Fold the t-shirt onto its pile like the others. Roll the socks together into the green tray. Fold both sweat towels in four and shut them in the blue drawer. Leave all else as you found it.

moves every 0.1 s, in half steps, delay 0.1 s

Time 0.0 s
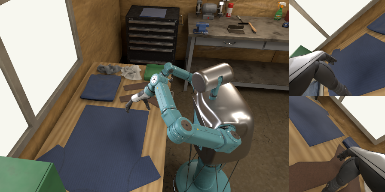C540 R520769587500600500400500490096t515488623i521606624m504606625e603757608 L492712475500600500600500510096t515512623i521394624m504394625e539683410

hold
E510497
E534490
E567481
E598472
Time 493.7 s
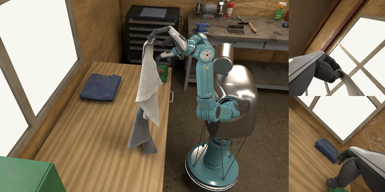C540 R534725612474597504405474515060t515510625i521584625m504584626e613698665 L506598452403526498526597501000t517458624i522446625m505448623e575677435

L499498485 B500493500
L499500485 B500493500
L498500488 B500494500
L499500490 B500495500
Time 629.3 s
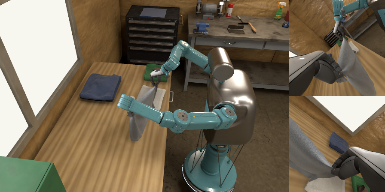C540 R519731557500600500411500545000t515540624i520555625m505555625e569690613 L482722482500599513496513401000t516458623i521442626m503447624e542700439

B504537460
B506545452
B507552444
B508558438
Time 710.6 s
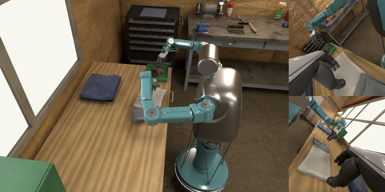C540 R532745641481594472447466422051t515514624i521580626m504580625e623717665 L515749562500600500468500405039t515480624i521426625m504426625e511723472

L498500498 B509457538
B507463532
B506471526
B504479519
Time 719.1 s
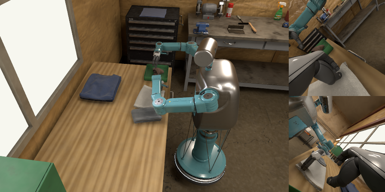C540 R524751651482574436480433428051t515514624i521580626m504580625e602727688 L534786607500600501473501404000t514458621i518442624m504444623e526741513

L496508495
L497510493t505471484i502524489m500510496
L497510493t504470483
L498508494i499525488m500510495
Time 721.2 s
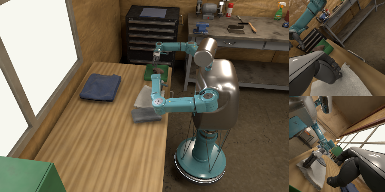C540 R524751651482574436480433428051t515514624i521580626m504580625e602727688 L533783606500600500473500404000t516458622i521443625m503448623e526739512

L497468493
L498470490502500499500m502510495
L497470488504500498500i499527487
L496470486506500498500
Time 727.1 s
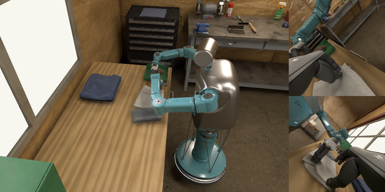C540 R519770628485584447478445420059t515510624i521584626m504584625e597736685 L532783607500600501473501404000t516458623i521443626m504448624e526740513

R490498498506500498500t500504500 L503504503t503475487i499521490m500507496
R492498497504500498500t500501500 L503502503t500492497i500509497m499500500
R492496497504500500500 L502502504t499507501i500498499m498493501
R492496497504500500500 L502502504t498506501i500499499m499495501
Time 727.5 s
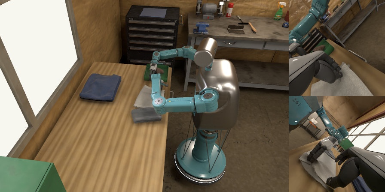C540 R517770628486586450477448418056t515512624i521583626m504583625e595736685 L533784608500600500473500404000t517458623i521443626m505447624e526740514

R492498497504500498500i500499500m500499500 Lt498512501i499494499m499490501
R492498497504500498500 L501502502t499507501i500497501m500496501
R492498497506500498500 L502502504t500507500i500494500m500493500
R491498495506500500500i500500499 Lt500502500i500498500m500498500
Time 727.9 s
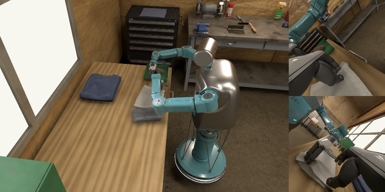C540 R515769627487587453476451416056t515512624i521583626m504582625e593735684 L533785608500600500473501404015t515468624i521439625m504438625e527741514

R491498495506500500500i500499500 L502500504t500505500i500494500m500494500
R491496495506500498500i500500499 L502500506t500502500i500497500m500498500
R492496497506500498500t500501500i500499500m500499500 L503500507t500506500i500494500m500494500
R491496495506500498500 L502500506t500502500i500498500m500498500
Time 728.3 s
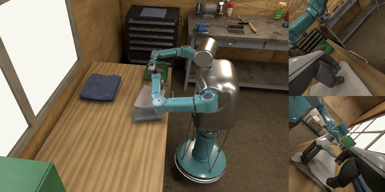C540 R514769626488589457476455414056t515512624i521582625m504582625e591734683 L534785609500600500473501404024t515472624i521434625m504434625e527741515

R491496495508500499500t500505500i500497500m500498500 L502498506t500506500i500494500m500494500
R491496493508500499500t500501500i500499500m500499500 L502498506t500503500i500498500m500498500
R491496493508500499500e485486495 Lt500506500i500495500m500495500
R488496492509500496500t500499500 L501500502t500503500i500498500m500498500
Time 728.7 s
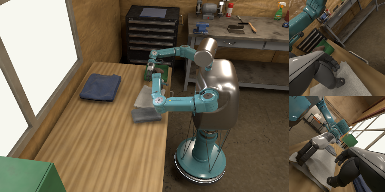C540 R512768625489592461475460412051t515514624i521580625m504581625e588733683 L534785610500600500473501404033t515477624i521429625m504429625e527741516

R486498487512500497500 L501496502t500504500i500496500m500496500
R485500480514500496500 L500488500
R482498468519500494500t500501500i500499500m500499500 L498470494t501503500i500497500m500497500
R479498457524500494500 L496456486i500498500
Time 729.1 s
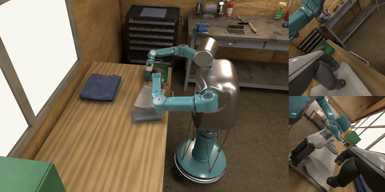C540 R509768623491595469475468409052t515513624i521580625m504581625e584730681 L534783611500600500473501404041t514481624i521425625m504425625e527740517

R478498448524500494500t500505500i500497500m500498500 L496454480t500502500i500498500m500498500
R479500446519500494500t500501500i500499500m500499500 L493462477t500502500e487474479
R481502445517500495500e454476469 L491472469
R481504445516500496500 L488480457i500499500
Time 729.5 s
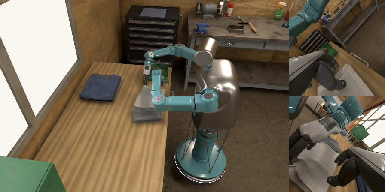C540 R505768613496599484474484405048t515516624i521578625m504579625e574727675 L533775607500600501473501404046t515483624i521423625m504423625e525735513

R481504441516500496500 L485482443
R483508440514500496500m500499500 L482486436
R485508443510500498500 L481490434
R488508451508500499500 L485494439
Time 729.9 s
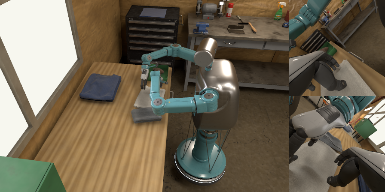C540 R501769602499600496473496404049t515515624i521578625m504579625e564723667 L530771596500600501473501404047t515484624i521422625m504422625e523734503

R492506465506500500500 L489498455
R495504478 L492500471
R498502490 L496500486
hold
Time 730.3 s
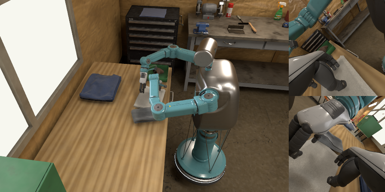C540 R499770594500600500473500404048t515515624i521579625m504578625e559722661 L528770586500600501473501404047t515484624i521422625m504422625e523734493

hold
hold
R500504500 L498504501
R500508500 L498510501
R500516500 L500518500
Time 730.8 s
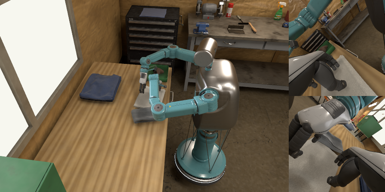C540 R499770593500600500473500404048t515515624i521579625m504578625e559722661 L528770586500600501473501404047t515484624i521422625m504422625e523734493

R500524500t500501500 L503524501500498500500
R500530500500498500500i500499500 L501528502
R500532500e499510498 L501532502498498501500
R501534502e499510498 L501536502
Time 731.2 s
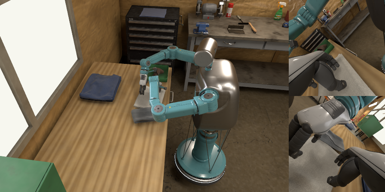C540 R499775593500600500474500404048t515515624i521578625m504578625e559725661 L528775586500600500474500404047t515484624i521422625m504422625e524737493

R501534502e502514499 L501536502
R501532502500498500500e501516497 L501532502500498500500
R500526500 L501526502t500499500m500501500
R500518500m500499500 L498518501i500501500
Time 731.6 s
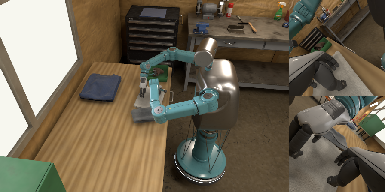C540 R499782594500600500475500403047t515516624i521578625m504578625e559728660 L528782586500600499475500403047t515484624i521422625m504422625e525740493

R500512500 L500512500
L500506500
hold
R500500500 Lm500499500
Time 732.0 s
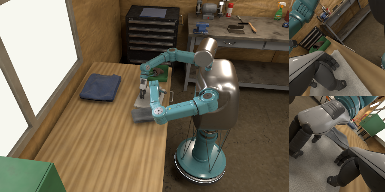C540 R499785594500600500475500403047t515516624i521578625m504577625e559729660 L528785586500600499475499403046t515484624i521423625m504423625e525742493

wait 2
R500502500 L500502500
R500506500 L500504500
R500508500 L500508500
R500508500 L500508500
R500510500 L500510500m501500500
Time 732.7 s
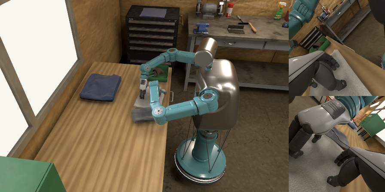C540 R499786594500600500475500403047t515516624i521578625m504577625e559730660 L528786586500600500475500403046t515484624i521423625m504423625e525742493

Rt500501500 L500508500
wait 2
R500508500t500504500i500498500m500499500 Lt500496500i500502500m500501500
R499510498t501514498i500492499m500496499 L499508498t501487498i500507499m500504499
R499508498t502527494i499484497m500491498 L498508496t502475494i499515497m500508498
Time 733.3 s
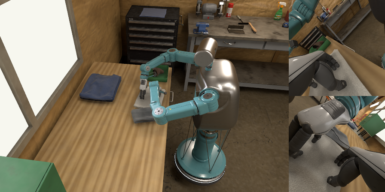C540 R499786594500600500475500403046t515516624i521577625m504577625e559730660 L528786586500600500475500403045t515484624i521423625m504423625e525743493

R499508498t503537488i499476494m500487497 L498506494t503464488i499523494m500513497
R499508498t503530489i499479494m500487497 L500506494t503470489i499521494m500512497
R498506496t501514495i500488497m500491499 L500506496t502485495i500513497m500508499
Rt501508497i500490498m500496500 L500506496t501495500i500508499m500504501
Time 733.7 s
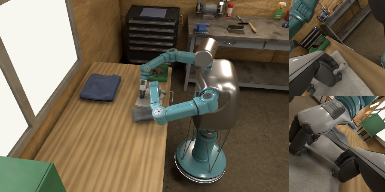C540 R499786593500600500475500403008t517541619i520563623m504565622e559730659 L528786586500600500475500403007t516458619i520438622m504435622e525743492

R498508496t499498501i500497500m500502501 L498506494t501500501i500504500m500502502
Rt498489504i500504502m500505502 L500508494t501501501i500503500m500501501
R498510496t498486504i500507502m500506503 L500510494t500506502i500499500m500499501
R498510496t498488504i501505502m500504503 L500510494t500510503i500497501m500498501
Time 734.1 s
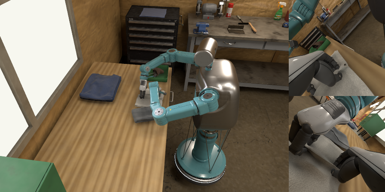C540 R499786592500600500475500403011t516537621i521562624m504564623e559730659 L527786585500600500475500403009t516461621i521438624m504436624e525743492

R498510496t499490502i501505501 L499510492t500511503i500496501m500498501
R499510498t499496501i500501501m500500501 Lt500504502m500498501
R499510498i500500501m500499501 L499510492t501496500i500501500m500501500
R499510498t499500500i500501500m500501500 Lt502485496i500508498m500505499
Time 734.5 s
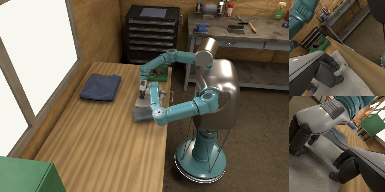C540 R499786591500600500475500403022t515528624i521566625m504565625e558730658 L527786585500600501475500403019t515468623i521435624m504434624e526743491

R499510498t501512497i500494498m500497499 L498510494t503474490i500517495m500509498
R499508498t502526491i499486495m500493497 L498508494t504469485i499521492m500511496
R498508496t504536484i499478491m500489496 L497508493i499520492m500510497
R498508496t504530485i499480491m500490496 L499508492t505472485i499520492m501510497
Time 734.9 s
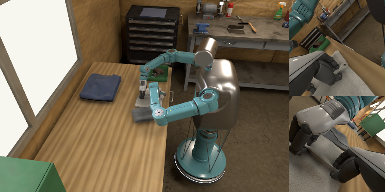C540 R499786591500600500475500403010t516537622i521561624m504562624e558730658 L527786584500600500475500403006t515459622i521439624m504438623e526743490

R498508496 Lt506472485i500521492m501510497
Rt504527486i499480492m501491497 L500508494t506471484i500521491
R498508496t504527486i500479491 L499510492t506470484i501522491m500511496
R498510496t504528485m501490496
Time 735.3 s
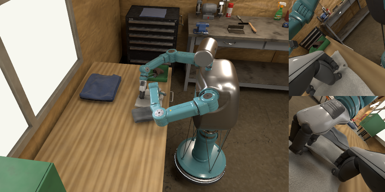C540 R498786590500600500475500403003t516541621i520560624m504559623e558730657 L527786583500600500475500403005t513459622i518440624m504439623e526743490

R500510496t504529485i498479491m500490496 L498510494
R500510496t502530484m500490496 L500510494t505469483i498522490m501511496
R500510496t502531484i491483492 L501510493m501511496
Ri491483492m500490496 L501510493
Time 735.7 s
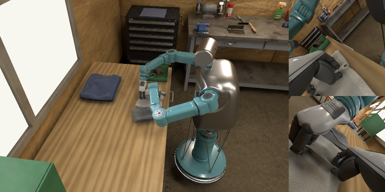C540 R498786589499600500475500403001t518540622i529555623m505556623e557730657 L526786583500600500475500403004t516459622i524441624m504440624e526743489

Rt502532483
Ri492481491 L502510495t503468483i494521491m500512495
R502510499i490482492m500490496
Rt503532483i492480491 Li496522490
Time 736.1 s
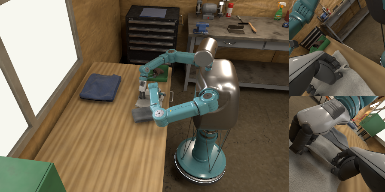C540 R498786589500600500475500403000t517541622i527556624m505556623e557730656 L526786582500600500475500403003t516459622i524441624m505440624e526743488

Ri499477489 Lt507468482i502524489
Rm501489495
Rt504533482i497476489 Lt505467482m500512495
hold
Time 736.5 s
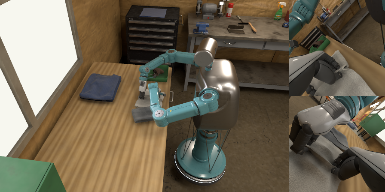C540 R498786589499600500475500403000t517541622i523557625m504556624e557730656 L526786582500600500475500403003t515459623i522441625m505441624e526743488

hold
Ri499476488
hold
R498508501 L501508497
R498506501 L501506497
R497498499 L498498496
R497488497501500497500 L500488496
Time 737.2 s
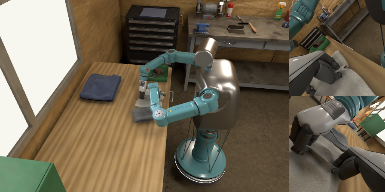C540 R498786589500600500475500403000t516541623i521557625m504555624e557730656 L527786582500600500475500403003t515459623i522441625m504441624e526743488

R495478493 L500478494
R494470492 L499470492
R495468489 L499468492
R495470489 L498470490
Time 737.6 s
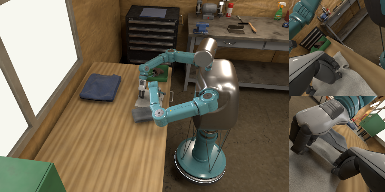C540 R498782588501600500475500403000t516541623i521557625m504555624e556728655 L526782581500600499475499403003t515459623i522441625m503441625e525741487

R495470487 L497470488
R494468485 L496470486
R493470483 L496470484
R492472482 L494472481
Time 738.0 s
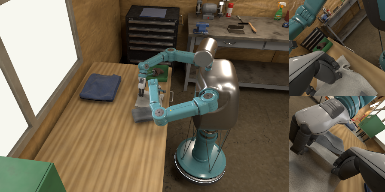C540 R497776585501600500475501403000t516541623i521557625m504555624e555725654 L525775578500600500475500403003t515459623i522441625m503441625e524738486

R493472479 L496474480
R493474479 L496476480
R493476479e490480482 L495476478
R493476477 L494476476
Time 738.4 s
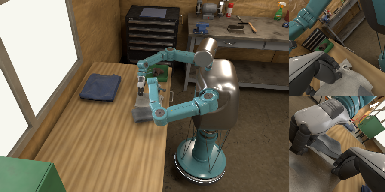C540 R496770581501600500475501403000t516541623i521557625m504555624e553723651 L524770574500600500475500403003t515459623i522441625m503441625e524735482

R492478475 L494478474
R491480473 L494480474
R491482473 L493482473
R490482472 L493482473
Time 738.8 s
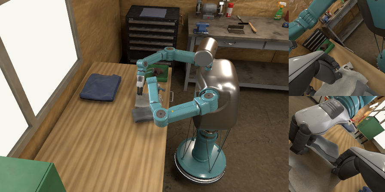C540 R494765576501600500475501403000t516541623i521557625m504555624e550719646 L523765569500600500475500403003t515459623i522441625m503441625e525733478

R490484472 L493484473
R490486472 L492486471
R492488471 L492488471
R489488470 L491488469
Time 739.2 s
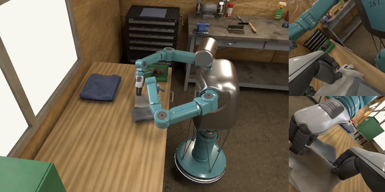C540 R492762570501600500475501403000t516541623i521557625m504555624e548718641 L521761563500600500475500403003t515459623i522441625m503441625e526731473

R489490470 L493490468
R490490467 L491490469
R492492471 L492492471e507488475
R492492475 L494492474
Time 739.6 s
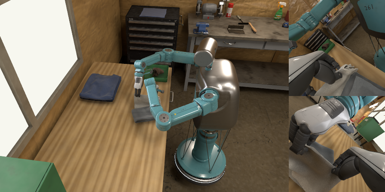C540 R490759563501600500475501403000t516541623i521557625m504555624e546716634 L519759557500600500475500403003t515459623i522441625m503441625e528730468

R494494481e495490478 L496494480
R496496486 L497496488
R497498493 L500498494
hold
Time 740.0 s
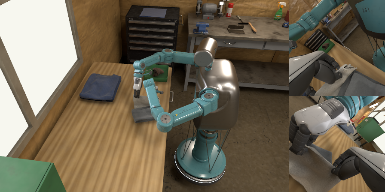C540 R489758559501600501475501403000t516541623i521557625m504555624e545715630 L518758552500600500475500403003t515459623i522441625m503441625e529728465

hold
L502500499
hold
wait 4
R501498502498500501500 L501498502498500501500
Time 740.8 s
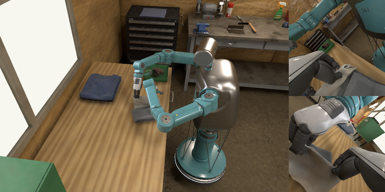C540 R489758558501600500475501403000t516541623i521557625m504555624e545715629 L518758552500600499475499403003t515459623i522441625m503441625e529728464

R501492502494500502500 L501496502494500502500
R502486504488500503500 L502494506488500503500
R503482507483500505500 L503492507484500504500
R502480510479500507500 L502492510481500506500
